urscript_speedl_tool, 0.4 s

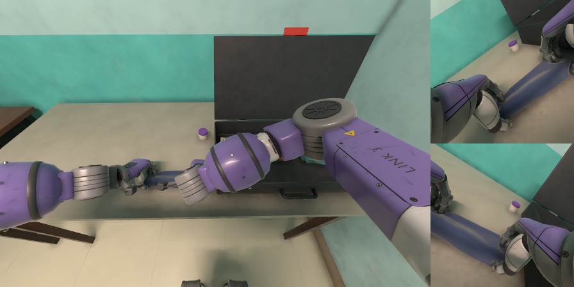R -69 502 257, -7 100 2, 8 -1 100, 43, tips 15 18 125, 21 76 125, 4 76 125, -13 77 122. L -247 501 257, 7 100 1, -13 2 -99, 43, tips 15 -17 124, 21 -76 125, 4 -76 125, -12 -77 122. Base. Head 0 49. Camera 519, 0 75 66, 100 0 0

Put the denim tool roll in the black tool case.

speedl(in_tool([0.000, 0.001, 0.003, 0.00, 0.00, 0.00]), a=5) # right
rq_move(174) # right
set_thumb([0.000, 0.019, -0.001]) # right
set_index([0.000, -0.016, 0.000]) # right
set_middle([0.000, -0.014, -0.001]) # right
set_ring([0.000, -0.016, 0.000]) # right
speedl(in_tool([0.000, 0.000, 0.001, 0.00, 0.00, 0.00]), a=5) # left
rq_move(169) # left
set_thumb([0.000, -0.016, 0.001]) # left
set_index([0.000, 0.017, 0.000]) # left
set_middle([0.000, 0.015, 0.000]) # left
set_ring([0.000, 0.016, 0.000]) # left
set_base([0.000, 0.000, 0.000])
set_head([0.00, 0.00])
